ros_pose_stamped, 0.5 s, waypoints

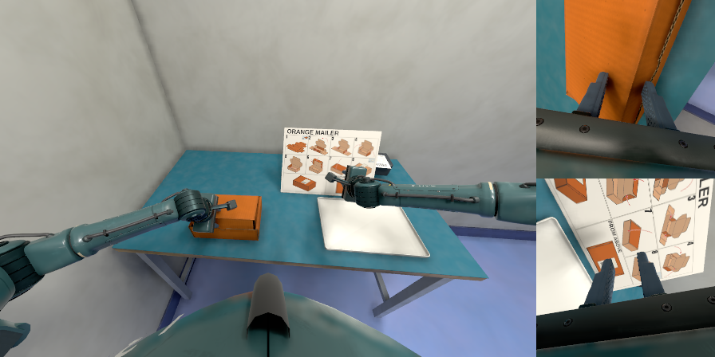R 609 -286 187, 86 -13 -50, 49 -9 87, 30. L 486 182 111, 47 -3 -88, -88 4 -47, 44. Base. Head 0 42. Camera 112 0 629, 74 0 -67, 0 -100 0
right_pose: {position: {x: 0.6093, y: -0.2856, z: 0.1870}, orientation: {x: 0.660, y: 0.561, z: 0.328, w: 0.378}}
right_gripper: {position: 0.0301}
left_pose: {position: {x: 0.4857, y: 0.1821, z: 0.1110}, orientation: {x: -0.670, y: 0.702, z: -0.176, w: 0.165}}
left_gripper: {position: 0.0443}
base: {forward: 0.0000, left: 0.0000, turn_left: 0.000}
head: {pan: 0.000, tilt: 0.732}

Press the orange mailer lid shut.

right_pose: {position: {x: 0.6097, y: -0.2856, z: 0.1866}, orientation: {x: 0.660, y: 0.561, z: 0.328, w: 0.378}}
left_pose: {position: {x: 0.4659, y: 0.1824, z: 0.0960}, orientation: {x: -0.689, y: 0.722, z: -0.047, w: 0.043}}
left_gripper: {position: 0.0818}
base: {forward: 0.0001, left: 0.0000, turn_left: 0.000}
head: {pan: 0.003, tilt: 0.731}
